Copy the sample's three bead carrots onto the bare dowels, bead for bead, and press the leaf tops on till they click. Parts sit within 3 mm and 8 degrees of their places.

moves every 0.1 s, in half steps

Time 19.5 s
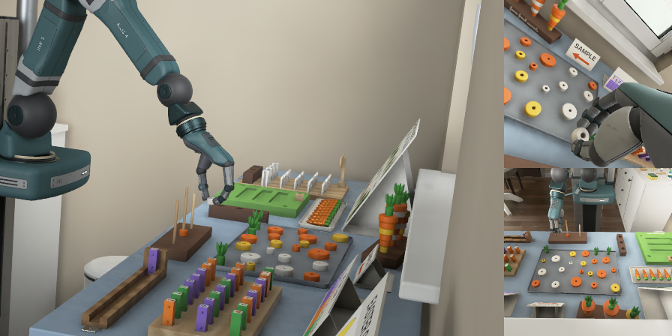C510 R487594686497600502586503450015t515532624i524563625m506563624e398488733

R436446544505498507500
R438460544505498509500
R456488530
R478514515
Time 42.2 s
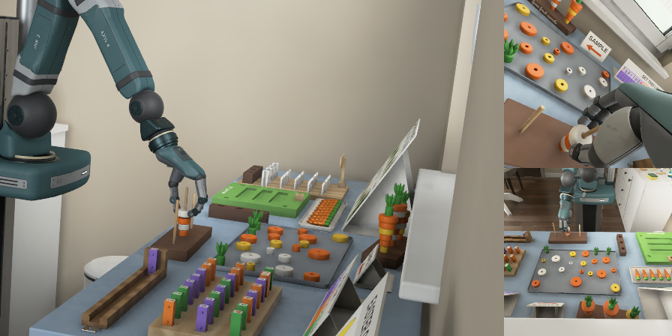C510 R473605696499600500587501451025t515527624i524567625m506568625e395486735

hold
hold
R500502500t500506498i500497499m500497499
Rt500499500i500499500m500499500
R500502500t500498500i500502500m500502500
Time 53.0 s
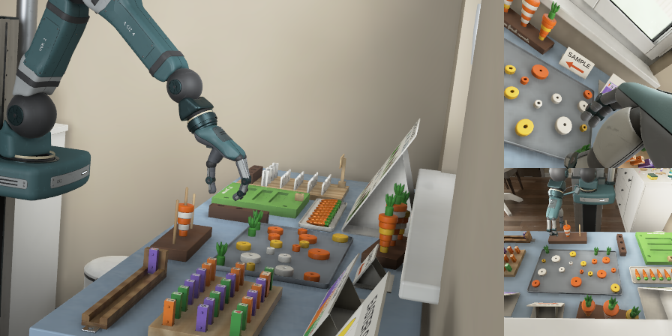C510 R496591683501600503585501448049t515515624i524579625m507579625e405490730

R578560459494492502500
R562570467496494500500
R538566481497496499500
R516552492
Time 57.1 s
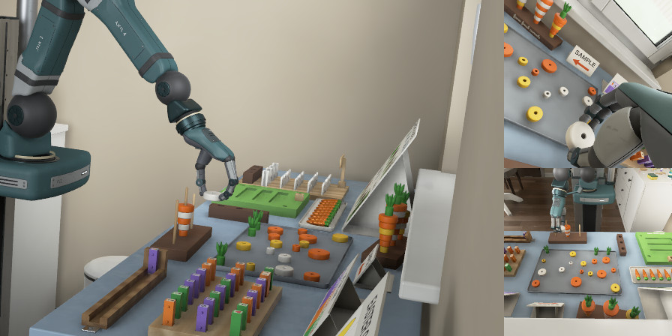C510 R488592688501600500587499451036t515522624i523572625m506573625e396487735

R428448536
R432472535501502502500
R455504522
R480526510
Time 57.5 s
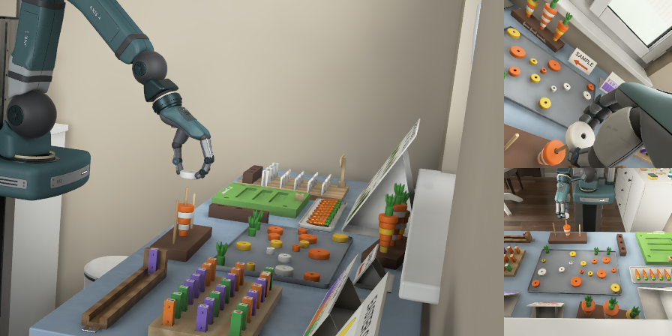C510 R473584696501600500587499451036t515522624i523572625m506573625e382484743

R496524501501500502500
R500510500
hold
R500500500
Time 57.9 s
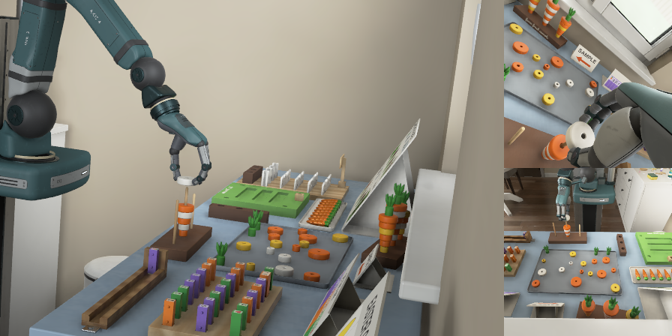C510 R473587696500600500587500451036t515522624i523572625m506573625e383484742

hold
R500502500
R502504499
R504506499
R502508499
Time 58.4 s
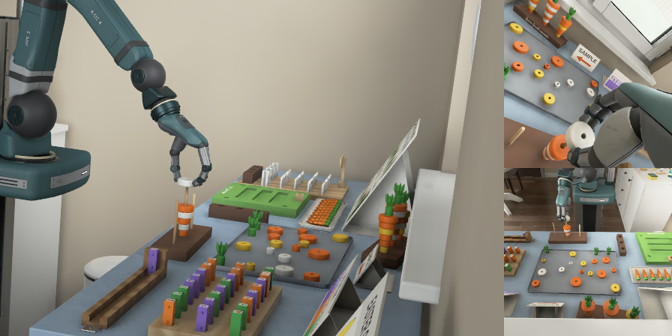C510 R473588696500600500587500451036t515522624i523572625m506573625e384484742

R500512500
R498512501
R500508500
hold
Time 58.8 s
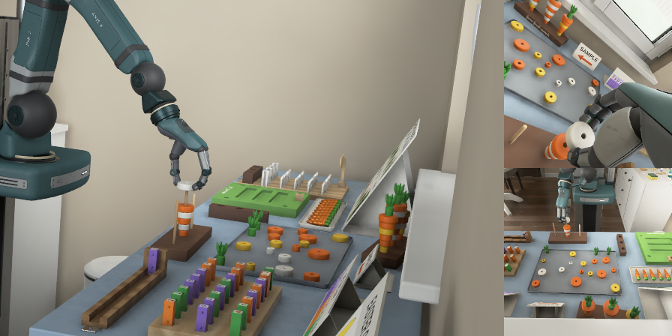C510 R473590696500600500587500451036t515522624i523572625m506573625e385484741

hold
hold
R500516500
R500532500
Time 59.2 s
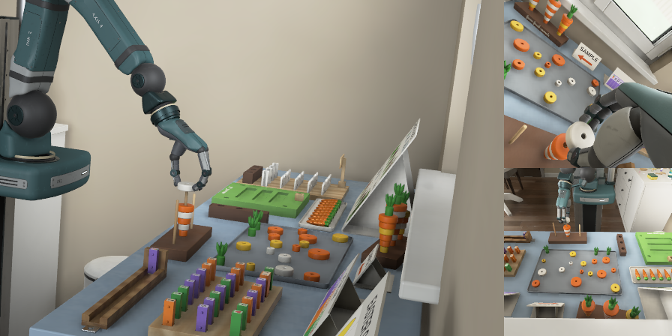C510 R473591696500600500587500451036t515522624i523572625m506573625e386484741

R500538500
R500532500
R500520500
hold
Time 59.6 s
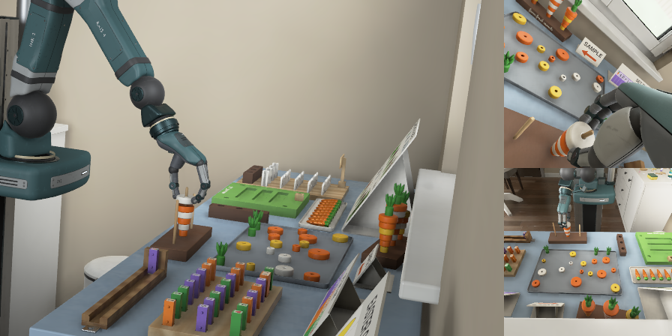C510 R473598696500600500587500451036t515522624i523572625m506573625e390485738

hold
hold
R500502500t500506499i500497500m500497500
Rt501500500i500499500m500499500
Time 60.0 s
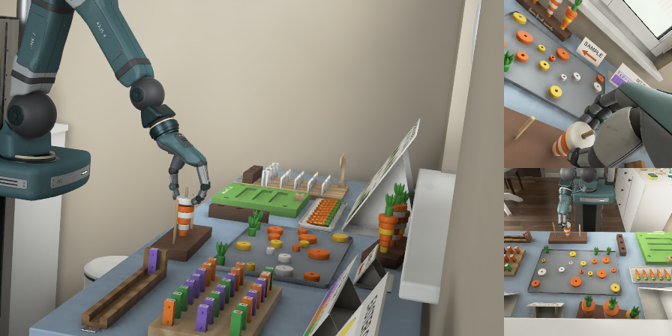C510 R473598696500600500587500451036t515522624i523572625m506573625e390485738

R500502500t500498500i500502500m500502500
R500498500t500496500i500504500m500504500
R500478500t500492500i500509500m500509500
R504454500t500492500
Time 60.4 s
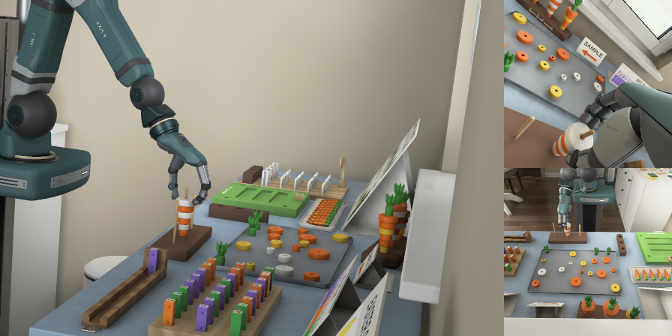C510 R473597696500600500587500451045t515517624i524577625m506578625e389485739

R522442500500496500500m500504500
R545446500500494500500t500498500
R575474501500492500500
R595506502500490500500
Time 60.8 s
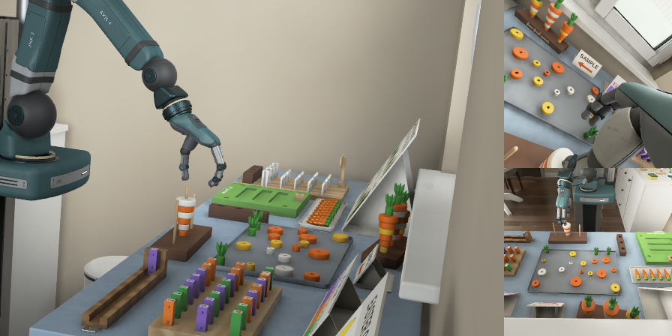C510 R482587696500600500589500454055t515512624i524582625m506582625e389485739

R606528502500490500500
R607532504500490500500
R605532504499490498500
R605532504499492498500
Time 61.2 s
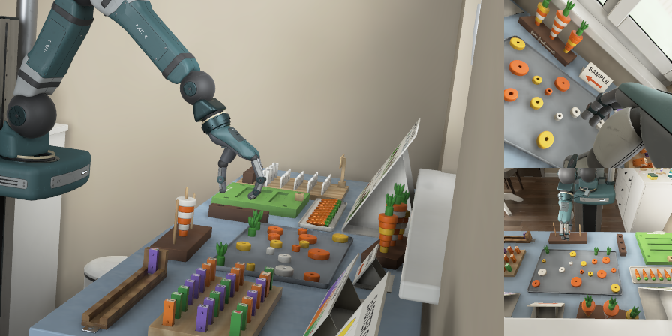C510 R501592696499600500592501460055t515512624i524582625m506582625e408491732

R604534503499492498500
R604534503499494498500
R607534504499494498500
R605532504499494498500
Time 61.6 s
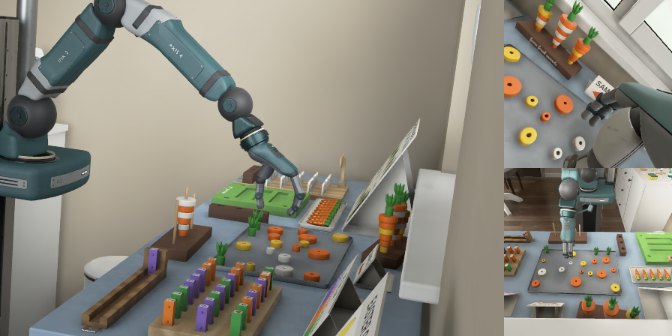C510 R525599696499600500594501466055t515512624i524582625m506582625e425502728

R604534503499494498500
R598534503499494498500
R577534500
R552530501
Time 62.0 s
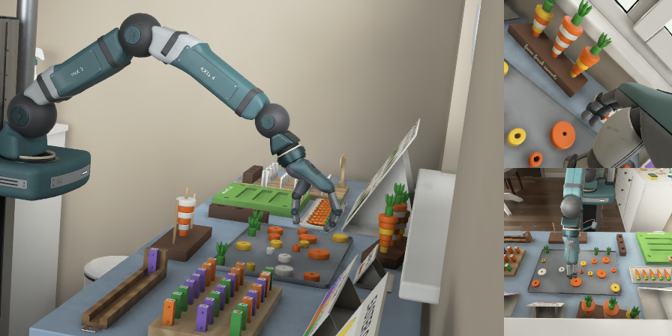C510 R544606696498600500595502470055t515512624i524582625m506582625e440517726

R526518501
hold
R500500500499500498500
hold
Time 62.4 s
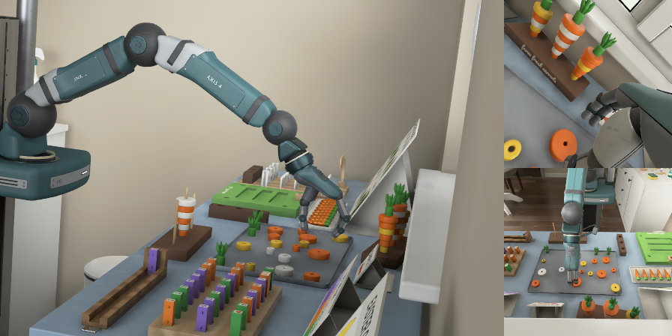C510 R548608696499600500595501470055t515512624i524582625m506582625e442520725

R501502502
R501516502
R500534500
R500548500
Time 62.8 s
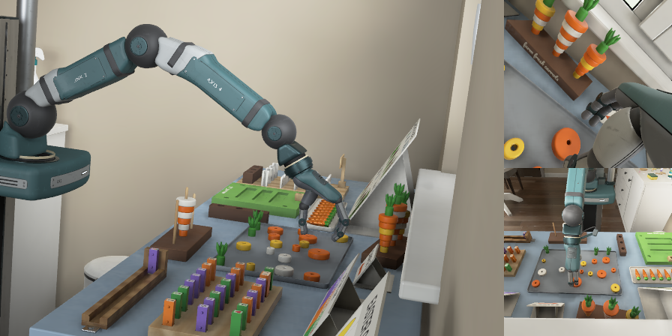C510 R548611696500600500595500470055t515512624i524582625m506582625e443522725

R502548499
R500540500
R500528500
R500514500
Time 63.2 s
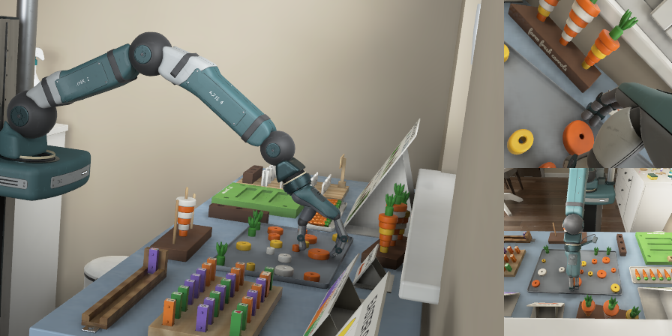C510 R548620696500600500595501470055t515512624i524582625m506582625e445525724

R500506500
hold
hold
Rt500506500i500495500m500495500
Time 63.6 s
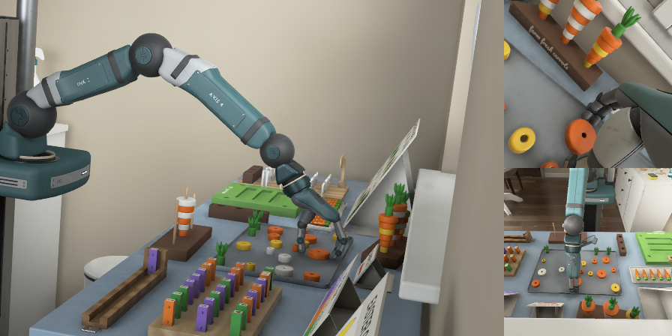C510 R548621696500600500595500470054t515512624i524582625m506582625e445526724

hold
Ri500495500m500495500
Rt500504500i500495500m500495500
Rt500499500i500499500m500499500
Rt500505499i500498499m500499499
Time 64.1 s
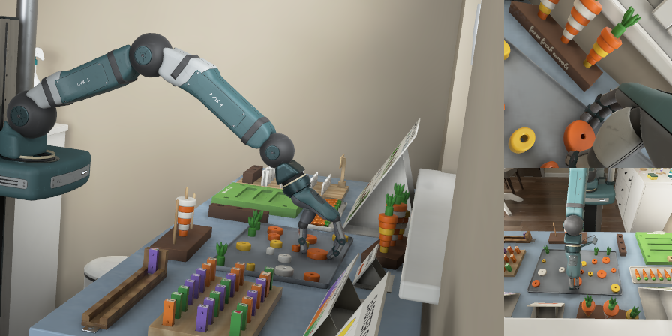C510 R548621696500600500595500470044t515517625i524576626m506576625e445526724

Rt501510498i500497499m500497499
Rt501514498i499495499m500495499
Rt501511498
Rt501512498i499493499m500493498
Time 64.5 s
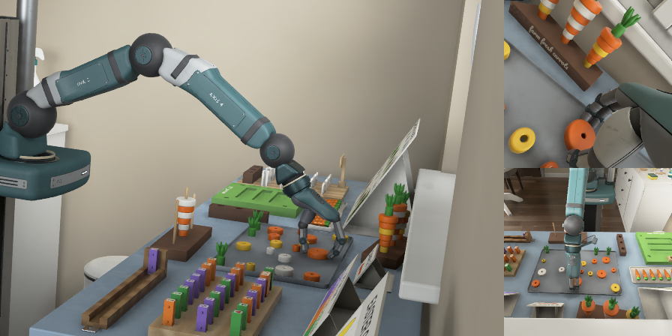C510 R548621696500600500595500470041t515519624i524576625m506576625e445526724

Ri499492499
hold
Rm500494499
R500496500
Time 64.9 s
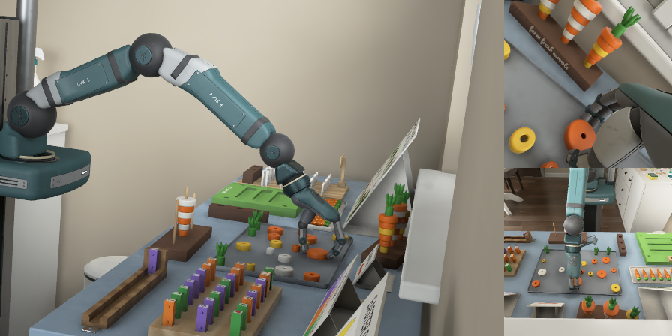C510 R548621696500600500595500470041t515519624i524575625m506575625e445526724

R494478500
R485458499
R457446500500502500500
R429444500500504500500
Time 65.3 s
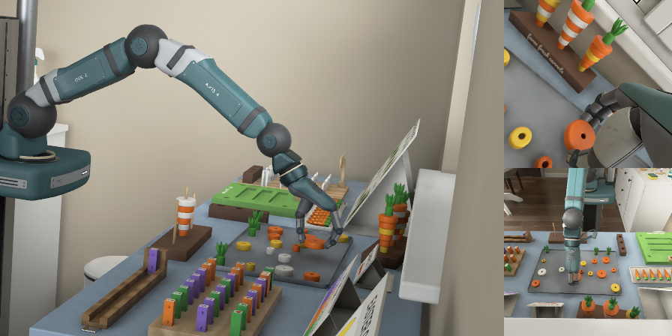C510 R544614696500600500595500469041t515519624i524575625m506575625e441519725

R411448498500504500500
R405454498500506500500
R400458498501506502500
R399460499501506502500
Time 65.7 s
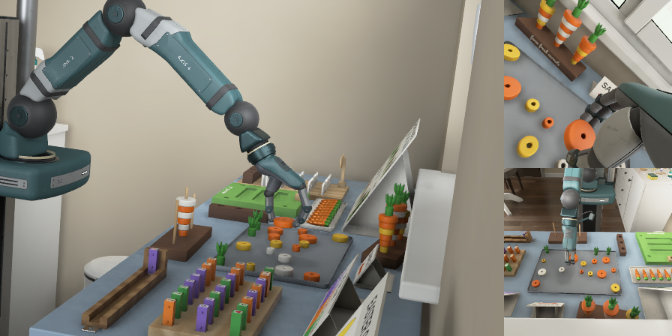C510 R525604696501600500594499466041t515519624i524575625m506575625e426503728

R400460498501506502500
R400460498501508502500
R400460498501508502500
R400460496501508502500
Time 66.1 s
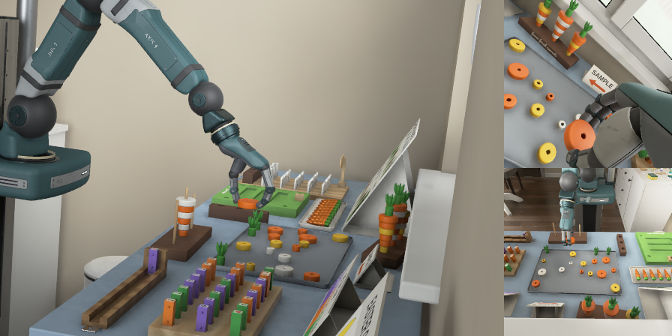C510 R504595696501600500592499461041t515519624i524575625m506575625e410492732

R400462496501508504500
R400462496501508504500
R400464496501510502500
R404470496501510502500
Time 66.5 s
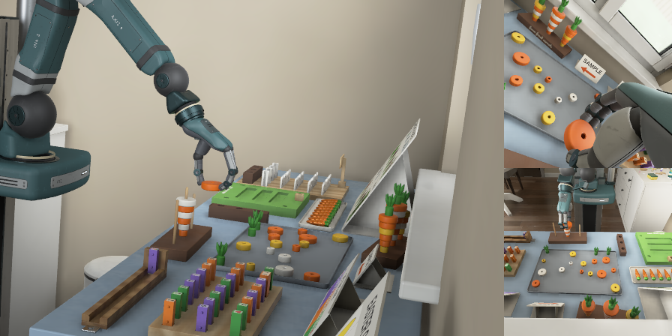C510 R484588696501600500589499455041t515519624i524575625m506575625e391485738

R426488497501508502500
R454506497501506502500
R479510495
R492504497
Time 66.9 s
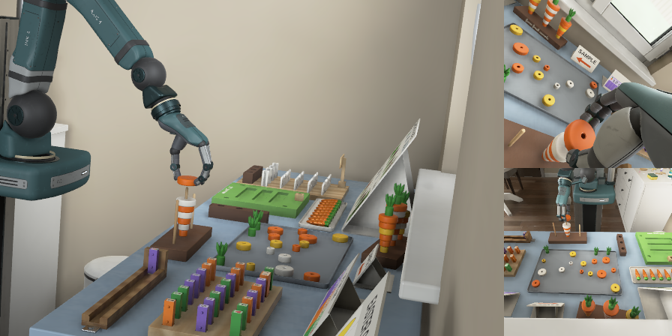C510 R473587696500600500587500451041t515519624i524575625m506575625e383484742

hold
hold
hold
Rt500512498i500493499
hold
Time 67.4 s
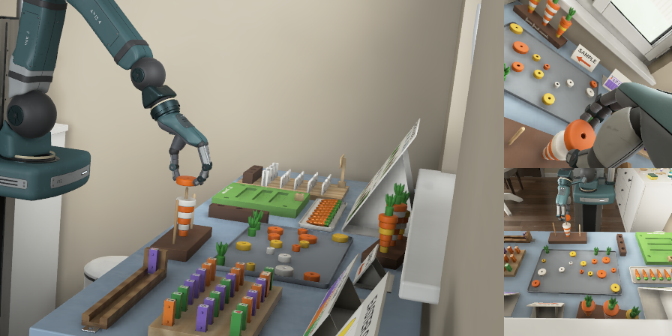C510 R473587696500600500587500451041t515519624i524575625m506575625e383484742

R502502499
R502504499
R502508499
R500510500
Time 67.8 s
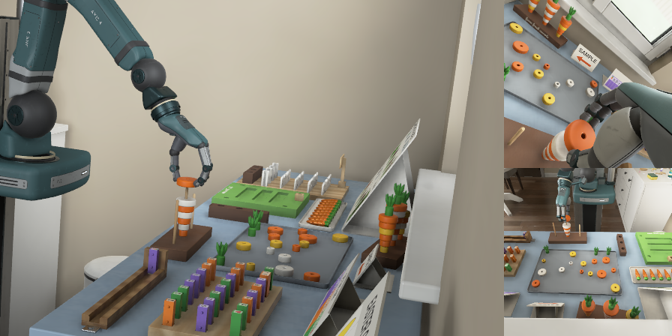C510 R473588696500600500587500451041t515519624i524575625m507575625e384484742

R500512500
hold
R500504500
hold
hold
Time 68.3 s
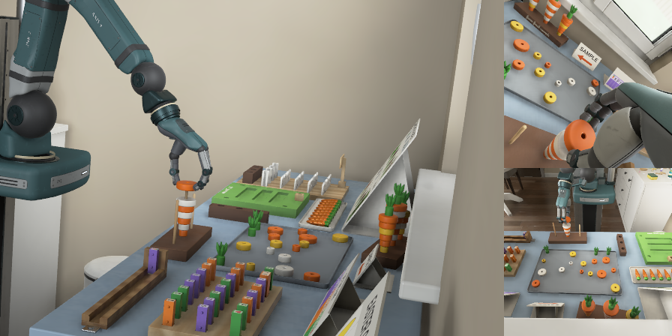C510 R473590696500600500587500451041t515519624i524575625m507575625e385484741

hold
R500510500
R500520500
R499522498
R499518498
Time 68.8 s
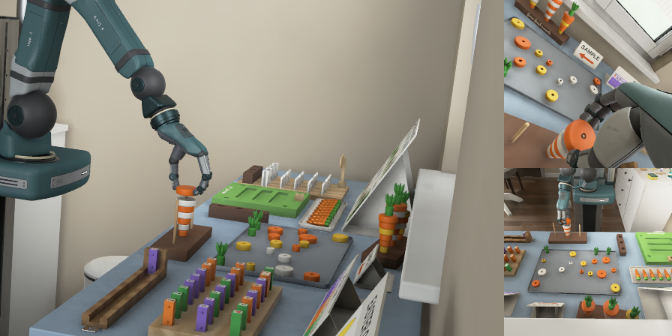C510 R473593696500600500587500451041t515519624i524575625m507575625e387484740

R500510500
R500504500
hold
hold
R500502500t501506499i499497499m500497499
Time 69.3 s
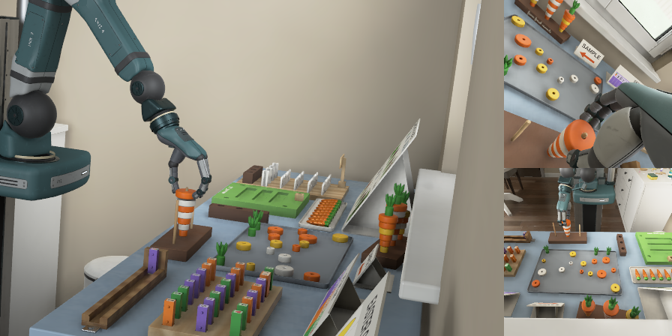C510 R473594696500600500587500451041t515519624i524575625m507575625e388485739

R500504500t501500500i500499500m500499500
Rt500498500i500502500m500502500
R500500500t500496500i500504500m500504500
R500488500i500505500m500505500
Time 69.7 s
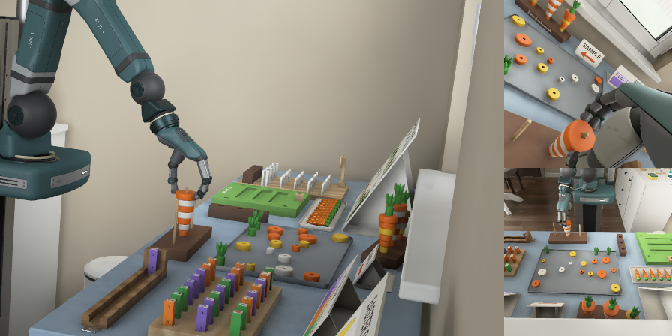C510 R473595696500600500587500451045t515517624i524577625m507577625e388485739

R500476500t500497500i500503500m500503500
R500466500t500498500
R500464500
R500474500m500501500
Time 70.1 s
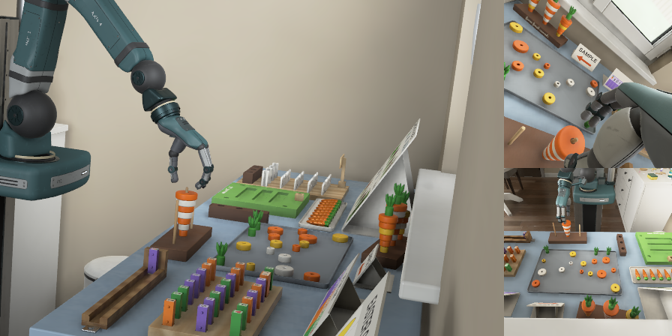C510 R473588696500600500587500451051t515514624i524580625m507580625e384484741

hold
Ri499501500
hold
R502498499t500506500i500494500m500494500
R518494502500498500500t500512500i500488500m500488500
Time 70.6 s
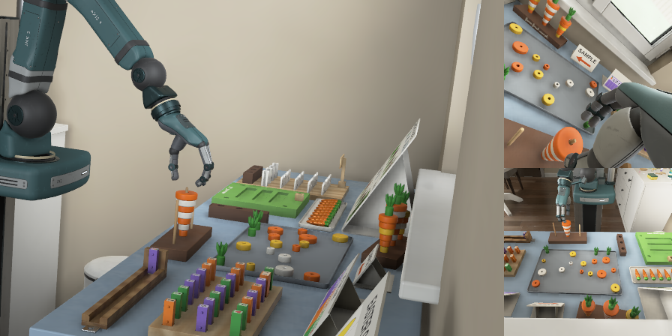C510 R473587696500600500587500451047t515516624i524578625m507578625e383484742

R536492505500494500500t500512500m500488500
R566506511500490500500t500501500i499500500m499500500
R591522514500488500500t501504499i500499500m500499499
R605534515500486500500t500502500i500496500m500496500
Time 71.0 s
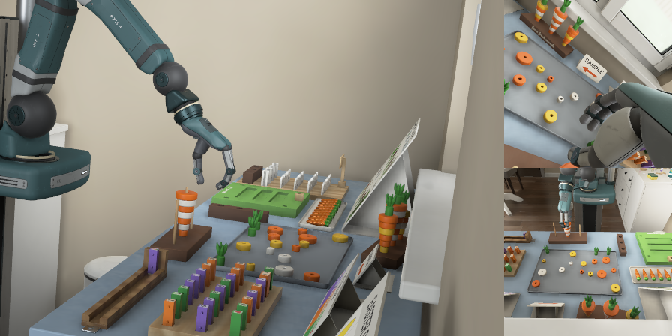C510 R488589697499600500590501457033t515524624i524572625m506572625e393486738

R605538517500486500500i500496500m500496500
R606538519499488498500t500502500i500496500m500496500
R606538519499490498500t500502500i500499500m500499500
R605538517499490498500t500507499i500497499m500497499
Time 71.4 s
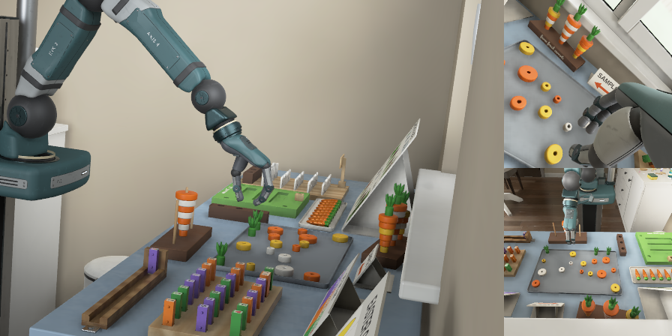C510 R510597700499600500594501466025t515527624i524567625m506567625e412493732

R606538519499490498500t500501500i500499500m500499500
R603538518501492497500t500505499i500497499m500497499
R599540517501494497500t500499500i500501500m500500501
R579536515499494498500t500504499i500499500m500498500
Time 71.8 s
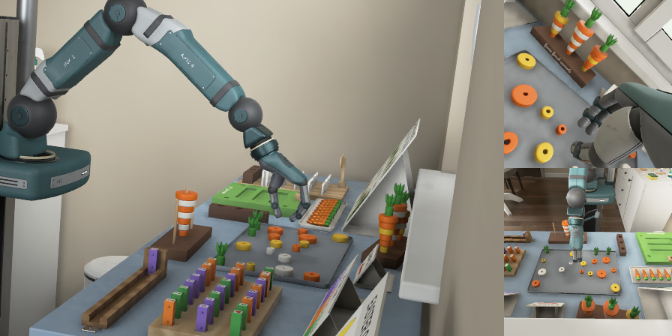C510 R531605703499600500596501471020t515530623i524565624m506565625e429504730

R553530509t500497501i500502501m500502501
R526518505i500501501m500501500
hold
R503500501499500498500
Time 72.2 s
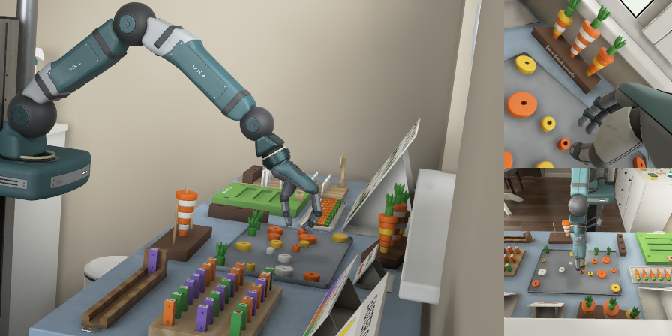C510 R535608704499600500596501472023t515528624i524567625m506566625e434510729

hold
R500502500
R501518502
R503534501
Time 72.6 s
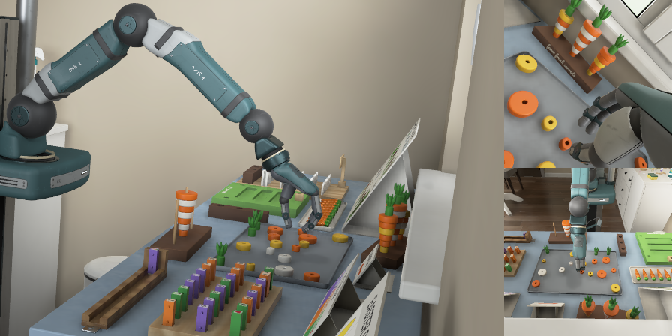C510 R536611704500600500596500472023t515528624i524567626m506566625e435510729

R503546501
R500548500
R500542500
R500528500
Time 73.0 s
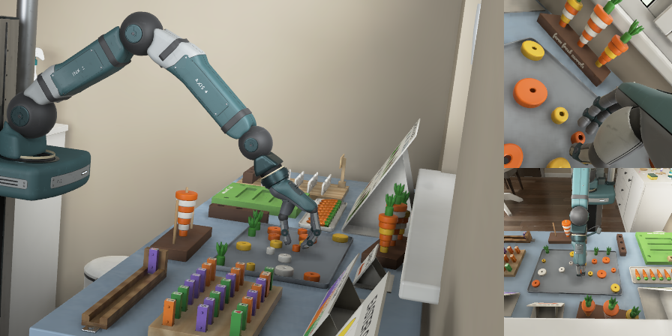C510 R536620704500600500596500472023t515528624i524567626m506566625e439515728

R500514500
hold
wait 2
Rt500505500i500495500m500496500
hold
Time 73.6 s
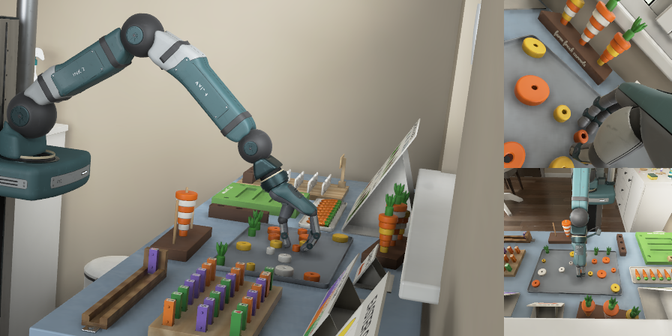C510 R536621704500600500596500472022t515528624i524566626m506565625e439515728

Ri500494500m500496500
Rt500504500i500494500m500495500
Rt500504500i500495500
Rt500499500i500499500m500495500
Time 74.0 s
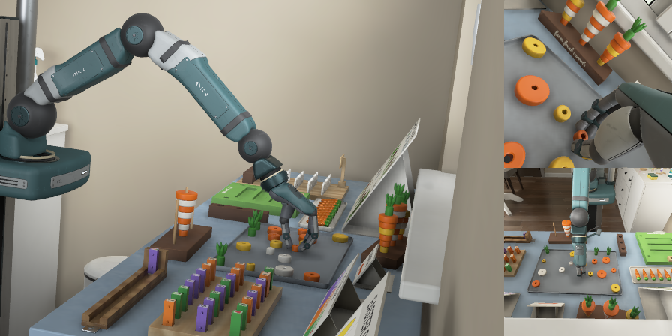C510 R536621704500600500596500472012t515533625i524559626m506560625e439515728

Rt500504499i499498499m500499499
Rt501510497i499496498m500497498
Rt501513496i499495498
Rt501509497i500496498
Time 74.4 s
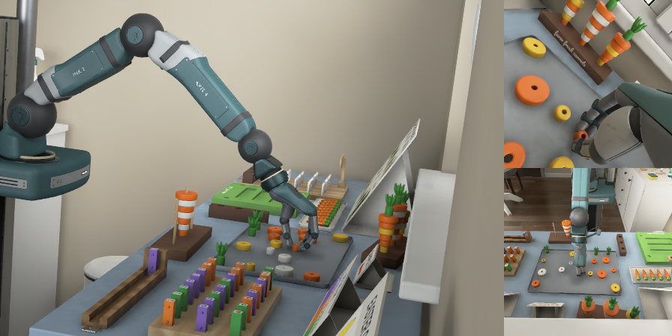C510 R536621704500600500596500472010t516534624i524559625m507560625e439515728

Rt500509497i499495498m500496498
Rm500495498
Ri499495499
hold
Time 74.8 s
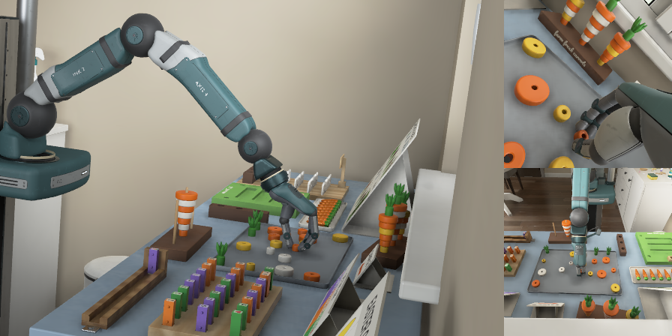C510 R536621704500600500596500472010t515534624i524558625m507560625e439515728

Rt501509497m499495498
R496488500t501510497
R488466502i499494498
R465448505m500494498
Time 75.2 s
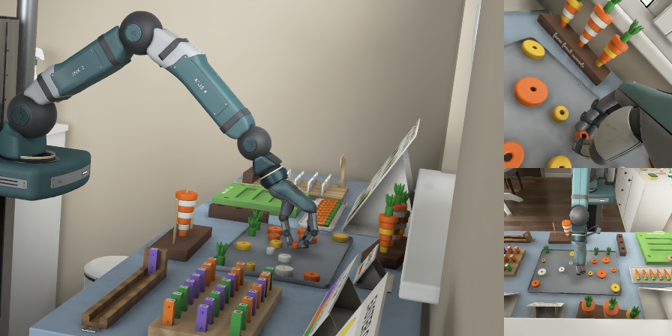C510 R535619704500600500596500472009t515535624i524558625m506560625e437513729

R435442508500502500500t501510497
R410444511t501511497
R398450514501502502500m500493497
R394456515501504502500
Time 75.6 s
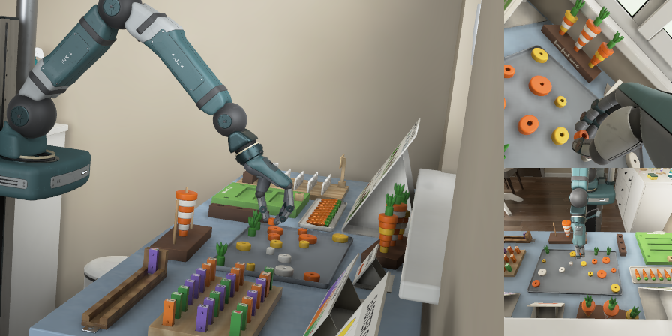C510 R521608706501600500596499471009t515535624i524557625m506560625e423500732

R394460515t501512496
R394460513501504502500
R394460513501504502500
R392460514501504502500
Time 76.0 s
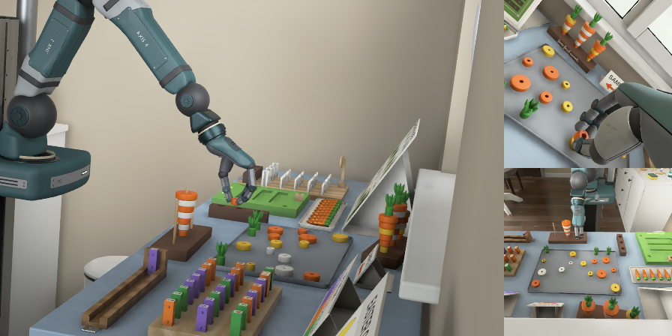C510 R497598710501600500595499468009t515535624i524557625m506560625e404489737

R392464514501504502500
R408478512501504502500
R435496508
R463508504501502504500
